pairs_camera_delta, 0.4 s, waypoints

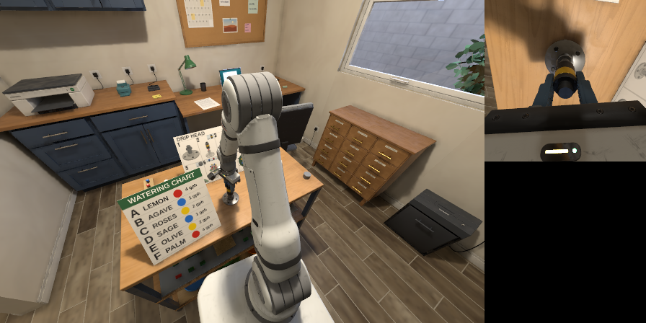R -63 130 812, 0 73 68, -70 -49 52, 33. Base. Camera 743, 0 -73 -68

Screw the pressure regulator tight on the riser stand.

position x=+1 y=+0 z=+0 rotation rx=-0.1 ry=+36.4 rz=+34.6 grip=-5 | base forward=+0 left=+0 turn_left=+0.0
